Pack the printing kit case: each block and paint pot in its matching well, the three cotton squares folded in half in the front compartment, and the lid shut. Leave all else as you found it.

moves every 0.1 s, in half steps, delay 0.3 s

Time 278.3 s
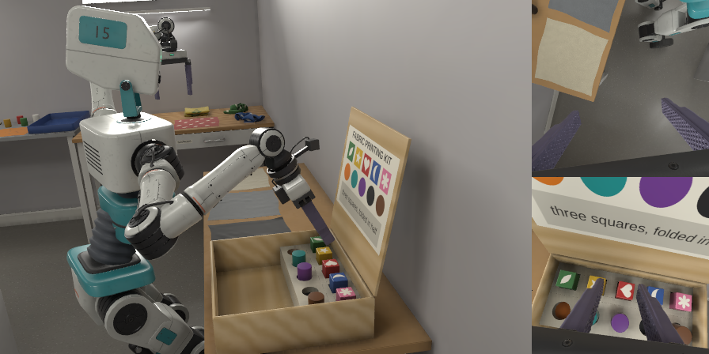C519 R527622495546588509520499402052e438598457 L405569706499600500417499444128e341537688

R487498589502490500500
R487498589502490500500
R487498587500488500500
R487498587500488500500
R489500587502490498500
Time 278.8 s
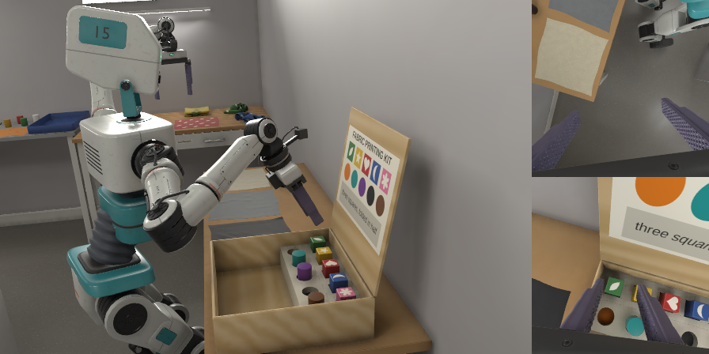C519 R523621517546588513528500404052e446596459 L405569706499600500417499444128e341536688

R489500587502490498500
R489500587502490500500
R489500587500490500500
R489500587500490500500
R489500589502490500500
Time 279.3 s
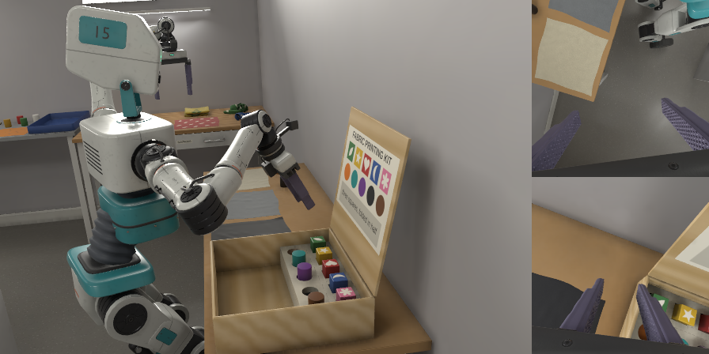C519 R520621542545588518537500407052e462590464 L405569706499600500417500444128e341536688

R491500588502490500500
R491502588502490498500e558476562
R491502588500490498500e556474566
R489500587500490500500e553478570
R489502587502490500500e547482575
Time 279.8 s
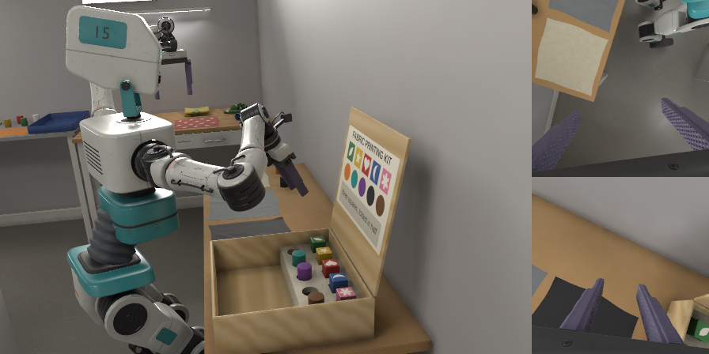C519 R517621566543588522545500411052e481584478 L405569706499600500417500444128e341536688

R491504588502490500500e541484574
R489506587502490500500
R489504587502490498500
R491504588502490498500
R491506588502490500500
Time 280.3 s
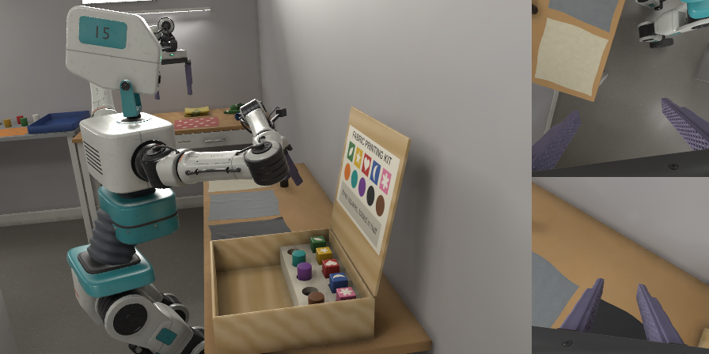C519 R514622591541588526553500415052e496578498 L405569706499600500417500444128e341537688

R489508587500490500500
R489506587500492498500
R491506588502490498500e506492577
R491508586502490500500
R491506586502490500500
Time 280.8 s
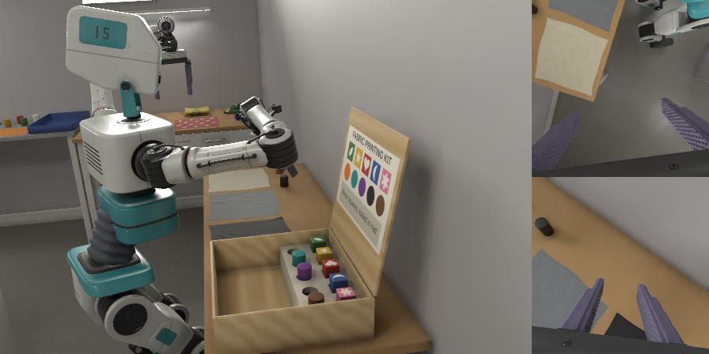C519 R512624615539587529561500420052e503576521 L405569706499600500417500444128e341536688

R491510588502490498500
R491510588502490498500
R491510588502490500500
R491510588502490498500
R491512586500490498500
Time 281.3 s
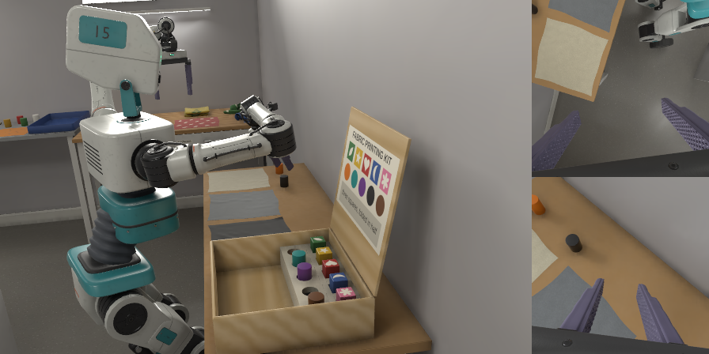C519 R509626642536587533568500427052e503576547 L405569706499600500417500444128e341536688

R491514586502490500500
R494520584502492500500
R498528580502494498500
R501540574502494498500
R504554563502494500500
